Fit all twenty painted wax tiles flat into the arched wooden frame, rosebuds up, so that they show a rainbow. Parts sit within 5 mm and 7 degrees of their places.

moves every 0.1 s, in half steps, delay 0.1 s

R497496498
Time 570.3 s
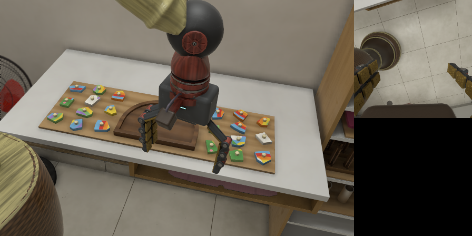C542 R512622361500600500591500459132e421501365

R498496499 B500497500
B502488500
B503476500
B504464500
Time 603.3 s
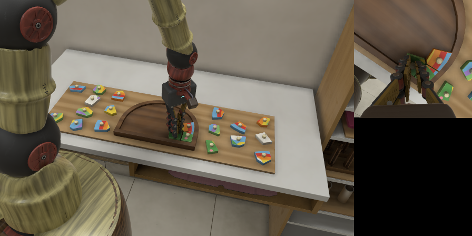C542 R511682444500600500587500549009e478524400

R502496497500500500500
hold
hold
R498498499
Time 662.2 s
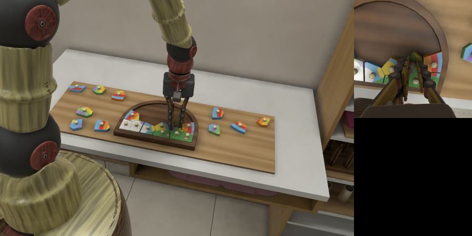C542 R511682453500600500600500497018e477526404

hold
hold
R499476497
R506456499500498500509
R536450503500484500500
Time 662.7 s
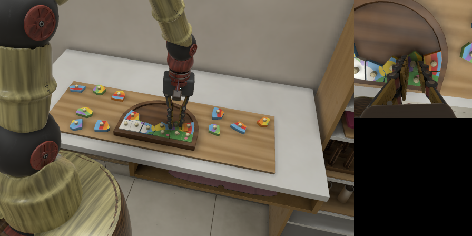C542 R511679453500600500600500497019e476526403

R569464507500470500500
R596480512500464500500
R609492513500462500500
R612496513500462500500
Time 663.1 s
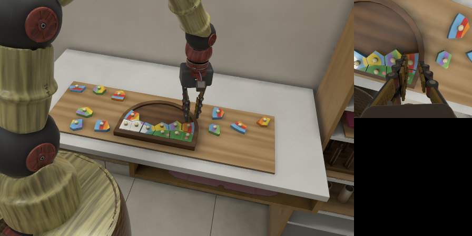C542 R526673455500600500598500519024e480525401

R610496512501462498500
R607500510501462498500
R604504510501462498500
R595512510501462498500
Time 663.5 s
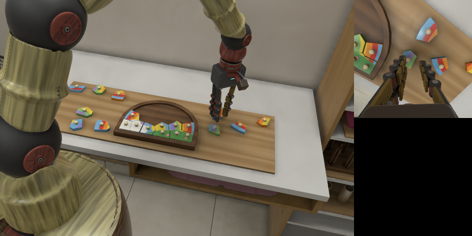C542 R550673457499600500589501545028e493532403

R583516511501464498500
R557520507500468496500
R533520504500472496500
R511512502
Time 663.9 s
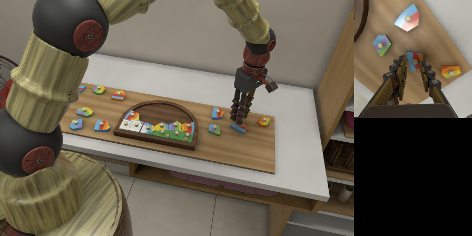C542 R566678459499600500575501566028e504541406

R500500500501494498500
hold
hold
hold
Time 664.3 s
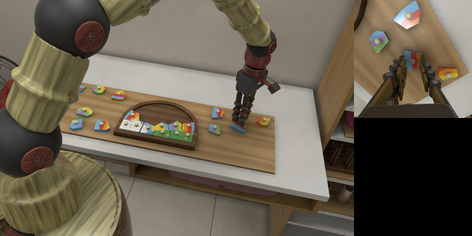C542 R567679459500600500571500570028e505543406

hold
R497498501
hold
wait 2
R497514498
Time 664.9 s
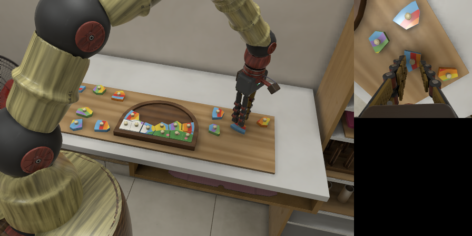C542 R567679460500600500572500570028e505543406

R497532498500500500472
R497532498
R498514499
hold
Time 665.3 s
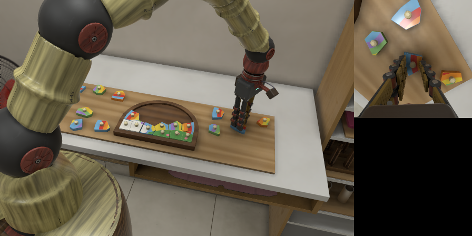C542 R567684459500600500572500570028e506546408

R497496498
hold
hold
hold
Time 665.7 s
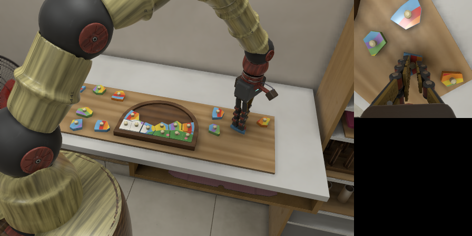C542 R567685459500600500572500570010e506546408

hold
R497468498
R491440499500504500500
R461426506500518500500
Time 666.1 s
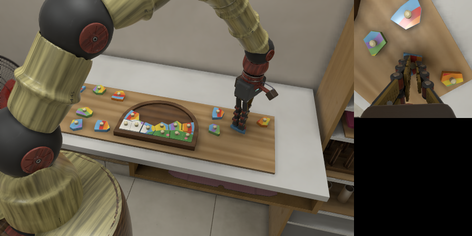C542 R566683459500600500572500570009e506545407

R424438509500534500500
R394458515498552499500
R383478517499564502500
R378492519499570502500
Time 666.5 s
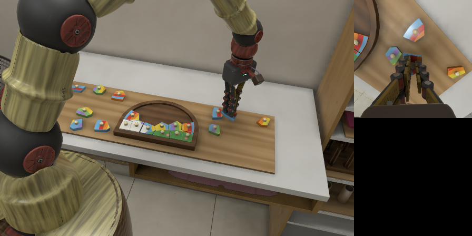C542 R553671461501600500586499551009e495534405

R379496517499572502500
R379498517500574500500
R379498517502574501500
R377496516501572503500
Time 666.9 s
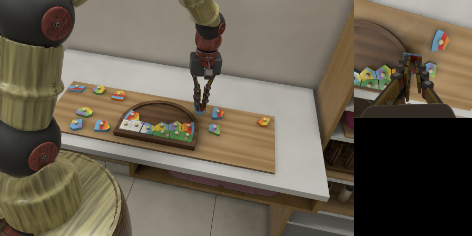C542 R528670466501600500600499501009e482527406

R379496517501572503500
R379500517501572503500
R382504516502572501500
R396508516502568501500
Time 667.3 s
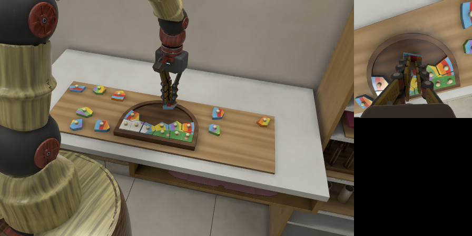C542 R502671470501600500587499450009e469523407

R414514513501560503500
R441518508501546503500
R463518503501532503500
R484510499501518503500
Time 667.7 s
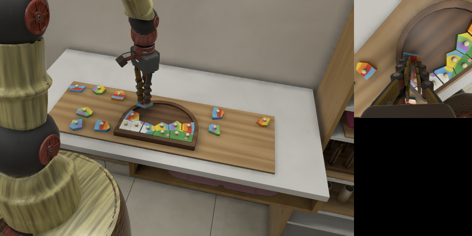C542 R483674473501600500558499418009e461524410

hold
hold
hold
hold
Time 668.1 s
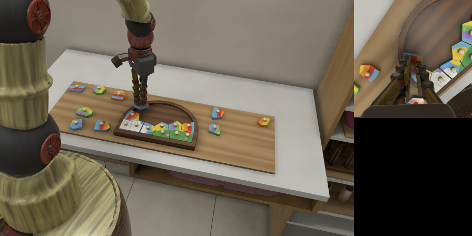C542 R481675473500600500551500414009e460524411

R501498498
R504498498
hold
R502496497
hold
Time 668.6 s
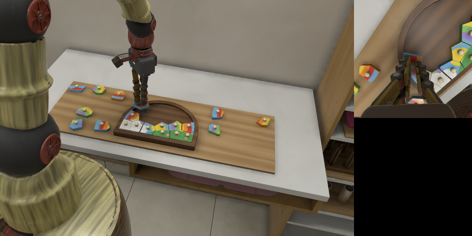C542 R481675473500600500551500414009e460524411

hold
R501500498
R502504497500502500500
R502508497
R500508496501504498500
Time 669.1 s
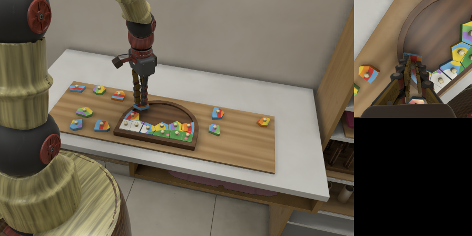C542 R482676473500600500551500414009e460525411

R500508496
R500508496
R502508497
R501508498
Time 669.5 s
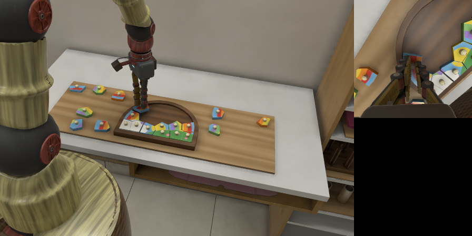C542 R481679473501600500549500413009e461526412

R501508498
R499508497
R497506498
R492502497
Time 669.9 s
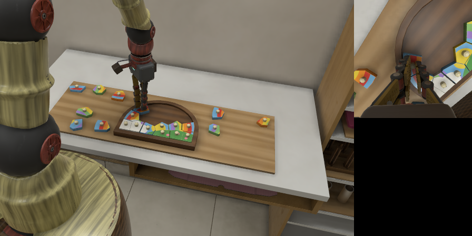C542 R481681473501600500549500413009e461527413

R491500499500500500510
R497498498502500501509
R501496498
R501496498500500500500
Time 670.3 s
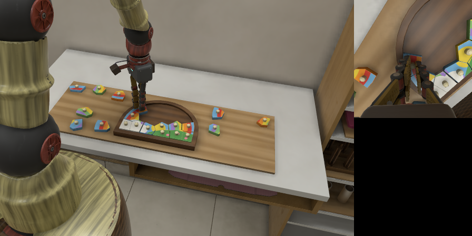C542 R480682473500600500549500413009e460528414

hold
hold
hold
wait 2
R502476497
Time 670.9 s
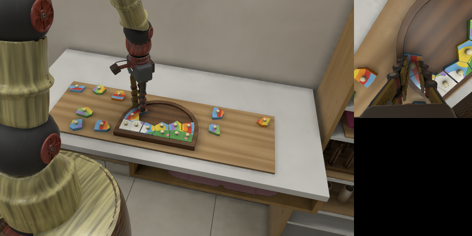C542 R480682473501600500549500413018e460528414

R495456497500500500509
R465452495502496501500
R430464492499490502500
R398478491499486502500
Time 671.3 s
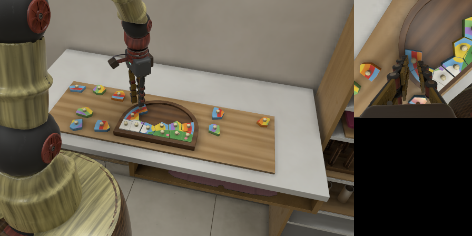C542 R477675473500600501550500414018e458524410

R379490491500486500500
R370498490500486500500
R373504489499486502500
R391510489500486504500
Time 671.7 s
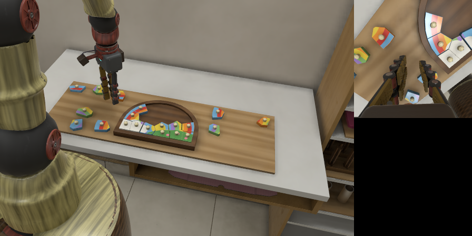C542 R453673471501600500559499419027e446520408

R412518490500486504500
R441522492501486503500
R465520495501488503500
R485512498
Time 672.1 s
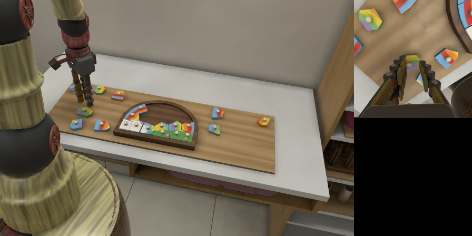C542 R434677470501600500567499425027e437522409

R497502498501498503500
hold
hold
R500518496
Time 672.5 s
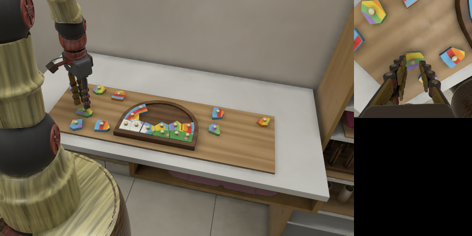C542 R432679470499600500569500428027e436523410

R499534497500498500473
R499532497
R500514500
hold
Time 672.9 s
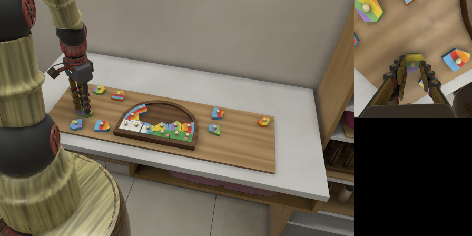C542 R431684470500600500569500428027e436526414

hold
hold
hold
hold
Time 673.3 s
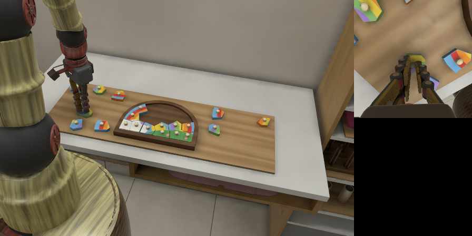C542 R431685469499600500569500428010e436527414

hold
R501468498
R507440497500498500500
R535426493500484500500
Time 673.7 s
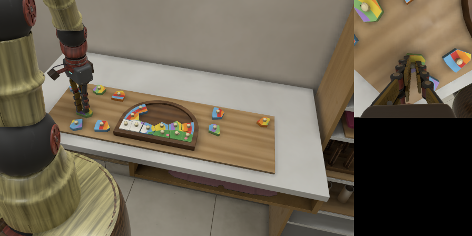C542 R431683470499600500569500428009e436525413

R568438488500466500500
R594460488500448500500
R606480488498434499500
R609492487499422497500
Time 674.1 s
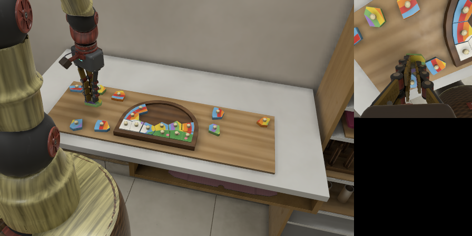C542 R444671468499600501584501446008e442518404

R606496488499414497500
R607500486499410497500
R606504485501412498500
R598510486501422498500
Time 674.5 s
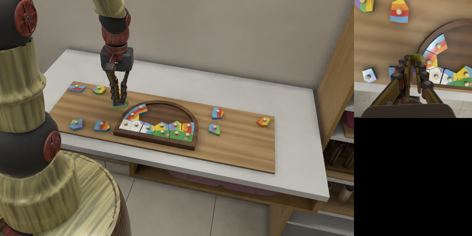C542 R466670466499600500600501503008e452518403

R586514487501436498500
R562518491499452497500
R539520494499466497500
R518512497499482497500
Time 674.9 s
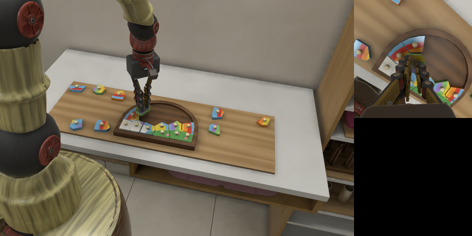C542 R484673464499600500587501549008e461521404

R507502497501494498500
hold
R499496497
hold
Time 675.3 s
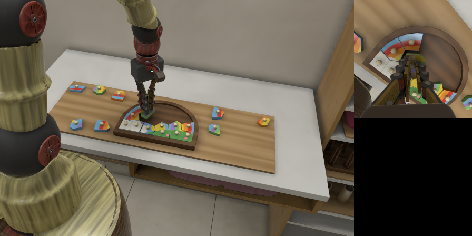C542 R487675464500600500583500556008e462522405

R501502498
R501508498500502500500
R499510497
R498508499
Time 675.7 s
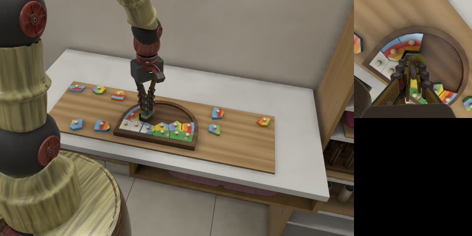C542 R487676464500600500583500555008e463523406

R499508497
R499508497
R500508496
R501508498
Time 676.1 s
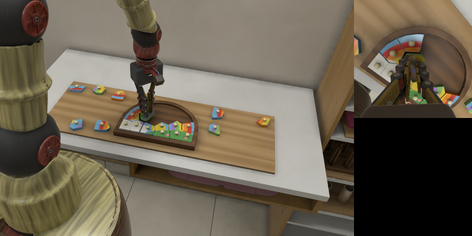C542 R486679464500600500584500555008e463524408

R501510498
R498508496
R494504494
R491500495502502501510
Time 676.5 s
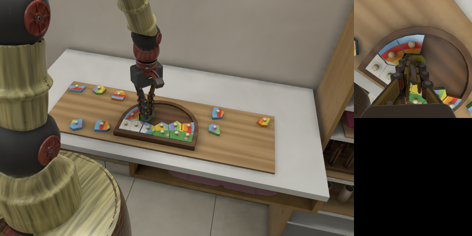C542 R486681464500600500584500555008e464525409

hold
R499498497500500500500
hold
R501496498
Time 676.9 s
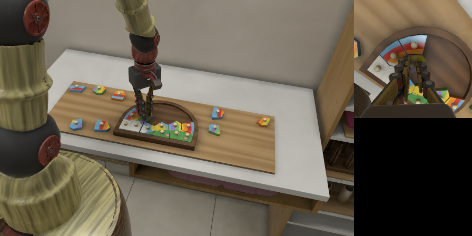C542 R485682463500600500584500554015e463525409

hold
hold
hold
hold
R501478498
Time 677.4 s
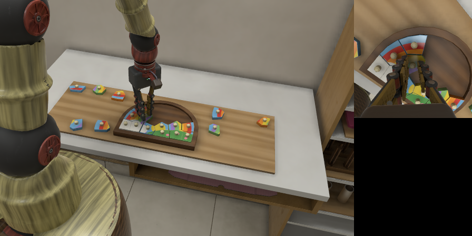C542 R485682463500600500584500554019e463525409

R495458497500498500509
R466454491500484500500
R432466484500466500500
R406478482500448500500
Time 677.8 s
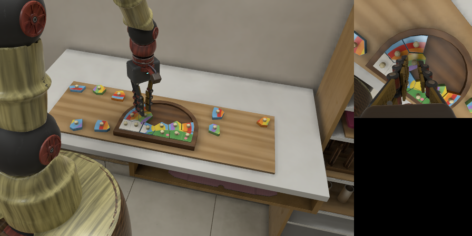C542 R482676463500600500581500558019e460521405

R391488479500436500500
R384496478499430502500
R384498478499430502500
R386500479501430503500
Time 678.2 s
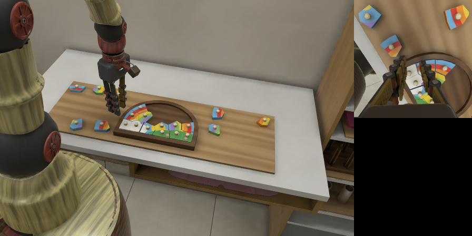C542 R460673459501600500549499587028e449517401

R389504478501430503500
R400512478498434503500
R416518483498440503500
R441522489500452504500
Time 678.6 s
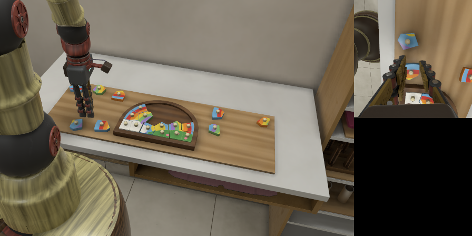C542 R437674455501600500502500600028e438517399

R465522492501466503500
R487514494501484503500
R497502498501494503500
R501496498
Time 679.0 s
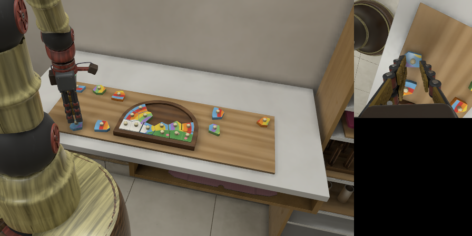C542 R428679454501600500476500597028e434519402

hold
R499500497
R499516497
R499532497500500500472
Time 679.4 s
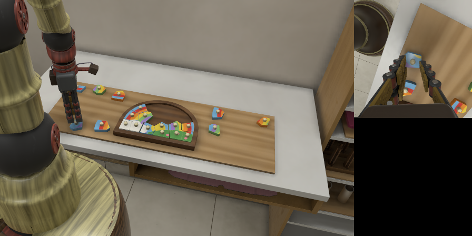C542 R428679454500600500475500597028e434519402

R501528498
R501514498
hold
hold
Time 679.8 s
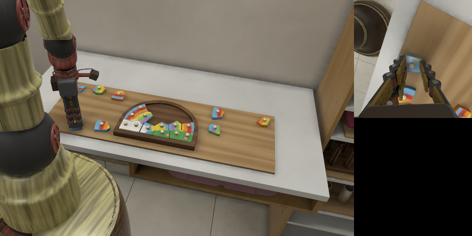C542 R428685454500600500475500597027e433522406

hold
R501498498
hold
hold
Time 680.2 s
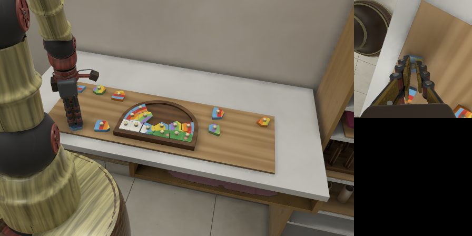C542 R428685454500600500475500597010e433522406

R501470498
R504442498500504500500
R513436498500516500500
R525452497500534500500
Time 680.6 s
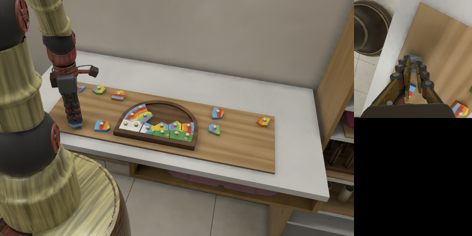C542 R428679454500600500476500597010e434519402

R535468500500552500500
R543476503500568500500
R545482504498578499500
R546486502498582499500
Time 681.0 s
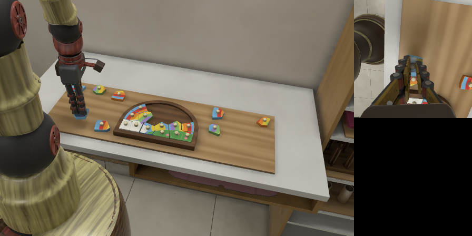C542 R434672454499600501512499599009e438515397

R548490502499584497500
R549494500501586498500
R548496499501586498500
R547496501500586500500
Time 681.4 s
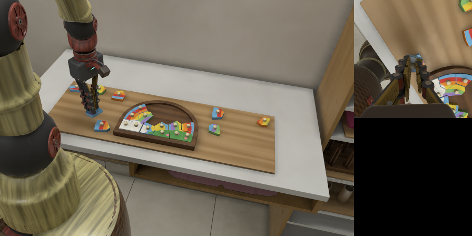C542 R444670455500600500567500574009e442514396

R548496502500586500500
R548498502499586497500
R548498502499586497500
R548496502501586498500
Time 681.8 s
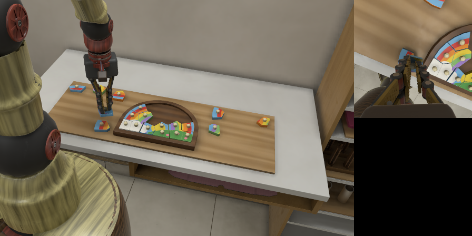C542 R455670456499600500598501520009e446515397

R548496502500586500500
R549496500500586500500
R548498502499586497500
R548498502499586497500
